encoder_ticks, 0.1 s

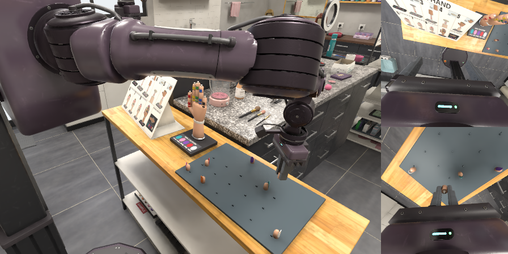R joints 96 66 -117 82 -69 5 -32, 476 -454 978, 0 0 -100, 67 74 0, 15. L joints 154 40 -136 108 -79 43 143, 442 244 1279, 0 0 -100, 0 -100 0, 110. Torso joints 859. Base. Camera -81 -623 1437, 61 61 -51, 71 -71 1
3142,2802,712,2981,1268,2109,1685,15,3800,2502,501,3279,1144,2536,3672,110,859,0,0,2048

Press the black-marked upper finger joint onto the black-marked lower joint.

3156,2758,751,3042,1224,2095,1875,0,3800,2504,502,3282,1146,2534,3675,110,860,0,0,2048
